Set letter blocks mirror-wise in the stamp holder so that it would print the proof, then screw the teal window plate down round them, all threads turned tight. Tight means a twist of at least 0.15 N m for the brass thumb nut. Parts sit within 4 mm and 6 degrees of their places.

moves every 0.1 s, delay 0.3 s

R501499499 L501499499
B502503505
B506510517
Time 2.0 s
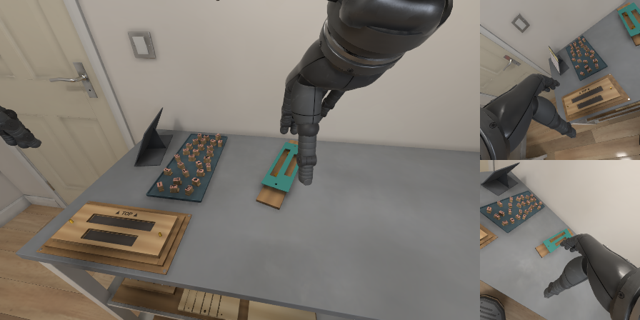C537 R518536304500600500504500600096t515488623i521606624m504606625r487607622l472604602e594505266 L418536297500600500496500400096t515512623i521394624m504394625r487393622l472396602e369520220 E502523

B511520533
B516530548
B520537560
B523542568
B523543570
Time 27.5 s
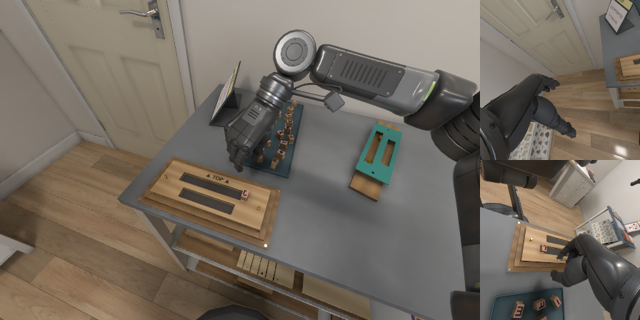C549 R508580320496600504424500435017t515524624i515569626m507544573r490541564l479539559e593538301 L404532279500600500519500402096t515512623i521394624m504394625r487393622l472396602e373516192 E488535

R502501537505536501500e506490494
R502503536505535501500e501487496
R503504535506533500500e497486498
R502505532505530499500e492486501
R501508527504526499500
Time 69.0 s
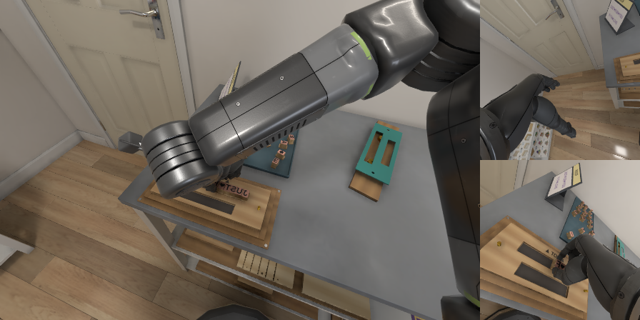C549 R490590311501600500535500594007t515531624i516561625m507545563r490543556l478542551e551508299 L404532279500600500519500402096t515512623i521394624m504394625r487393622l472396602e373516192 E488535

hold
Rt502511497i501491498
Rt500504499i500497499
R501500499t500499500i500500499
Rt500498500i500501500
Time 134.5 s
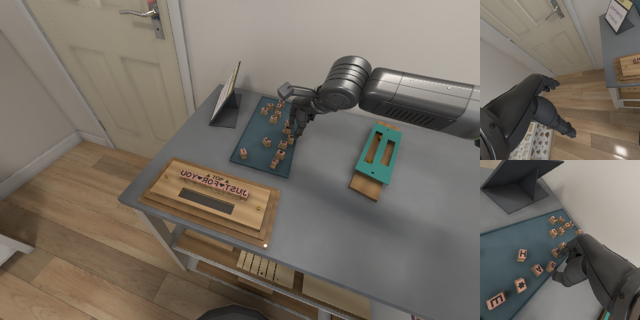C549 R544588358500600500495500600016t515525624i515569626m507544574r490540566l479539560e611536287 L404532279500600500519500402096t515512623i521394624m504394625r487393622l472396602e373516192 E488535

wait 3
R499504499
R499509499
R500512499
R501511500
R501508499
R501504499
R500501499
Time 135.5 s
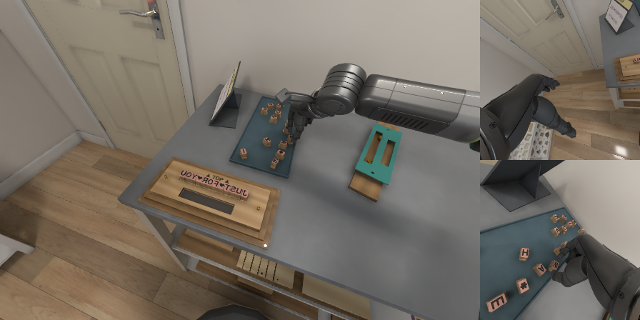C549 R544591358500600500495500600016t515525624i515569626m507544574r490540566l479539560e611537288 L404532279500600500519500402096t515512623i521394624m504394625r487393622l472396602e373516192 E488535

hold
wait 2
R501500499t500505500i500493499
hold
Ri500494500
Rt500504500i500497500
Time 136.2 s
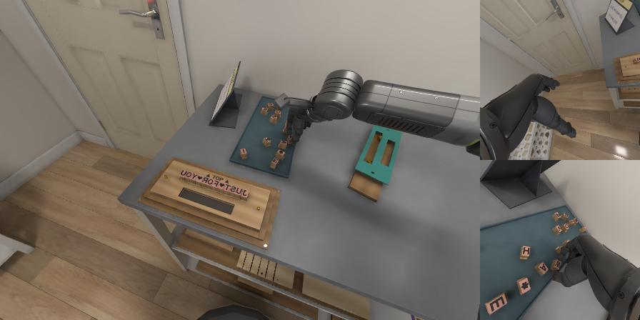C549 R544594358500600500495500600016t515525624i515569626m507544574r490540566l479539560e611538288 L404532279500600500519500402096t515512623i521394624m504394625r487393622l472396602e373516192 E488535

Rt500504500i500501500
Rt501504499i501495499m500500499
Rt501509497i502489496m500500497r500500497l500500498
R500498500t501512496i502485495l501500497
R500489499m500500497r500500497
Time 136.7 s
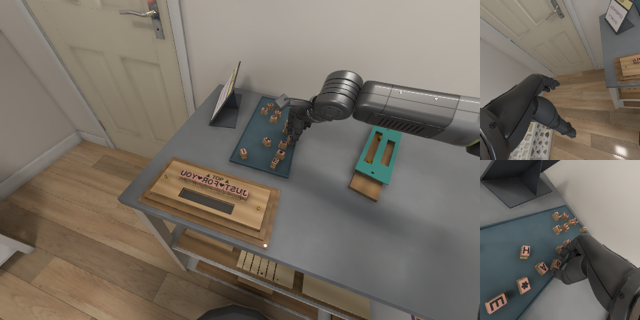C549 R544594358500600500495500600008t515530625i515563626m507544575r490540566l479539560e611538288 L404532279500600500519500402096t515512623i521394624m504394625r487393622l472396602e373516192 E488535

R499480498t501514496m500500497r500500497l501501497e500490498
R497477495500495500500m500500497r500500497
R494479490500489500500m500500497r500500497l500500498
R489482483500479500500m500500497r500500497l500500498
R483485477500470500500
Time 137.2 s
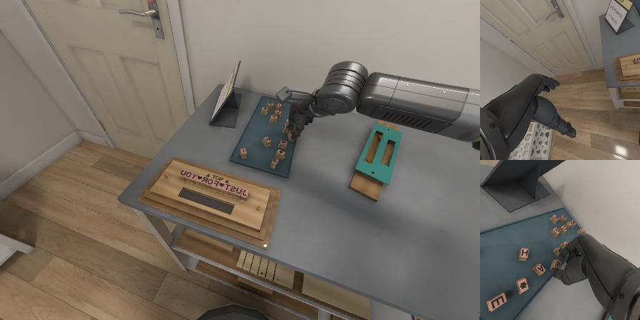C549 R544590357500600500495500600007t515531624i516560625m507544571r490540562l479539556e611536287 L404532279500600500519500402096t515512623i521394624m504394625r487393622l472396602e373516192 E488535

R480488472500464500500m500500497r500501497l500501498
R479490470500462500500e507500493
R478492469500460500500m500500497l500501498
R478493469500460501500r499501499
R477496469499460501500
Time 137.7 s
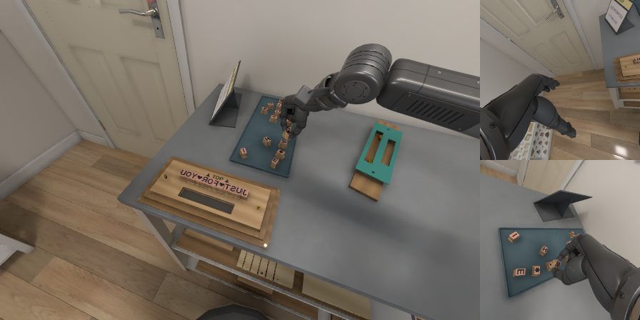C549 R536581347500600500449500586007t515531624i516560625m507544566r491541558l479540553e614536284 L404532279500600500519500402096t515512623i521394624m504394625r487393622l472396602e373516192 E488535

R477496469499460500500
R477496469500460500500m500501499r500502499l500501500e488503513
R478497468500459500500e485502515
R478498468499459500500e481502518
R477499468499459500500e476503521
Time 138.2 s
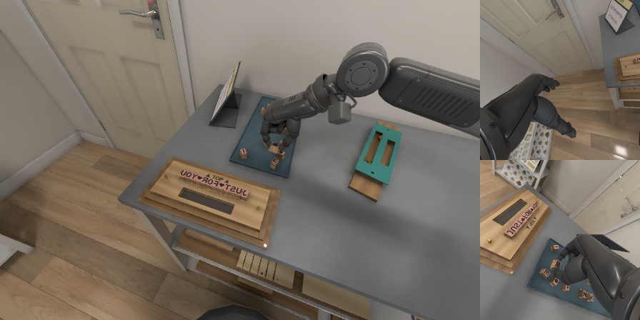C549 R524579332501600500405500532007t515531624i516560625m507544563r490542556l478541551e614538285 L404532279500600500519500402096t515512623i521394624m504394625r487393622l472396602e373516192 E488535

R477499469499460500500e473503522
R477500469500460500500e469504523
R478502469500460500500e465504523
R478502469499460500500e462503522
R480503471499463500500e460503520
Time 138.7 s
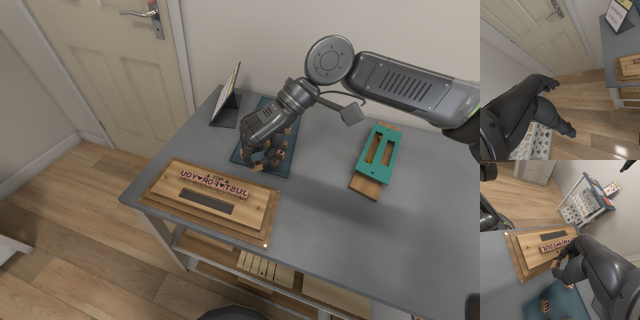C549 R512578316500600500408501461007t515531624i516560625m507545563r490543556l478542551e603538294 L404532279500600500519500402096t515512623i521394624m504394625r487393622l472396602e373516192 E488535

R481505473500466500500e462504517
R485507478500473500500e467504513
R489510483500479500500e475505509
R495514490500488500500e486507505
R499516495500495500500e493509503
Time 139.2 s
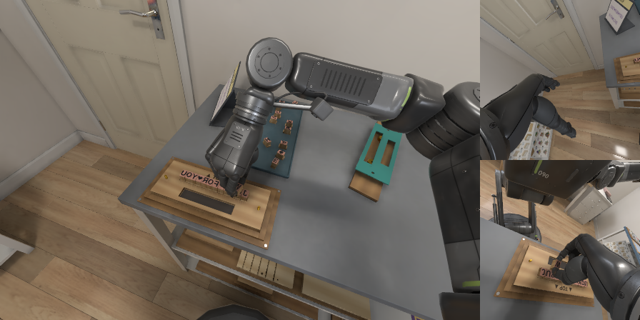C549 R501581301500600500452500412007t515531624i516560625m507545563r490543556l478542551e585540305 L404532279500600500519500402096t515512623i521394624m504394625r487393622l472396602e373516192 E488535

R500511498e499505501
R500503500500500501500e500501500
R501499500
hold
hold
